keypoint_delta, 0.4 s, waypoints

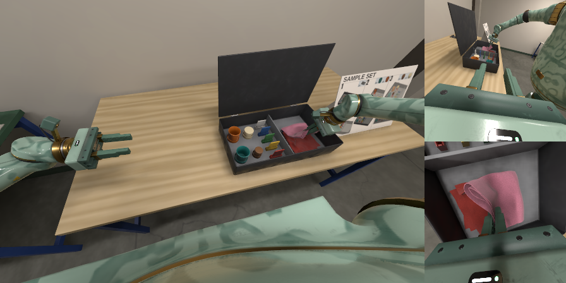R 453 529 426, -20 96 21, -21 -25 94, 3. L -249 339 228, 97 11 21, 22 -1 -98, 40. Base. Head -14 55. Camera 604, 0 82 57, 100 0 0

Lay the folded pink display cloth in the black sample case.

R503518488500498502501501494 L500500500 B500500500
